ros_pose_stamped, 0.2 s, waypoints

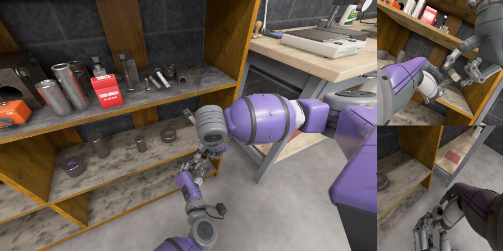R 450 -287 634, 18 31 -93, 0 -95 -32, 33, tips 15 14 124, 15 80 126, 6 44 74, -10 40 66. L 460 -267 585, 48 -81 -33, -86 -37 -35, 12, tips 15 -32 124, 24 -59 125, 6 -59 124, -10 -43 56. Head -36 42. Camera 215 -49 1083, 60 -44 -67, -59 -81 0
right_pose: {position: {x: 0.4503, y: -0.2872, z: 0.6343}, orientation: {x: -0.983, y: 0.015, z: -0.091, w: 0.159}}
right_gripper: {position: 0.0326}
right_thumb: {thumb_x: 0.0147, thumb_y: 0.0141, thumb_z: 0.1244}
right_index: {index_x: 0.0150, index_y: 0.0796, index_z: 0.1256}
right_middle: {middle_x: 0.0061, middle_y: 0.0438, middle_z: 0.0742}
right_ring: {ring_x: -0.0097, ring_y: 0.0402, ring_z: 0.0656}
left_pose: {position: {x: 0.4601, y: -0.2665, z: 0.5847}, orientation: {x: 0.620, y: -0.529, z: 0.547, w: 0.188}}
left_gripper: {position: 0.0121}
left_thumb: {thumb_x: 0.0152, thumb_y: -0.0320, thumb_z: 0.1237}
left_index: {index_x: 0.0238, index_y: -0.0590, index_z: 0.1250}
left_middle: {middle_x: 0.0056, middle_y: -0.0592, middle_z: 0.1244}
left_ring: {ring_x: -0.0098, ring_y: -0.0432, ring_z: 0.0560}
head: {pan: -0.632, tilt: 0.735}

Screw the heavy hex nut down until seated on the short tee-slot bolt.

right_pose: {position: {x: 0.4497, y: -0.2865, z: 0.6353}, orientation: {x: -0.979, y: -0.087, z: -0.109, w: 0.148}}
right_gripper: {position: 0.0327}
right_thumb: {thumb_x: 0.0146, thumb_y: 0.0142, thumb_z: 0.1244}
right_index: {index_x: 0.0150, index_y: 0.0788, index_z: 0.1256}
right_middle: {middle_x: 0.0061, middle_y: 0.0438, middle_z: 0.0743}
right_ring: {ring_x: -0.0097, ring_y: 0.0402, ring_z: 0.0654}
left_pose: {position: {x: 0.4601, y: -0.2662, z: 0.5854}, orientation: {x: 0.621, y: -0.529, z: 0.547, w: 0.188}}
left_gripper: {position: 0.0000}
left_thumb: {thumb_x: 0.0191, thumb_y: -0.0567, thumb_z: 0.1138}
left_index: {index_x: 0.0221, index_y: -0.0488, index_z: 0.1212}
left_middle: {middle_x: 0.0049, middle_y: -0.0481, middle_z: 0.1188}
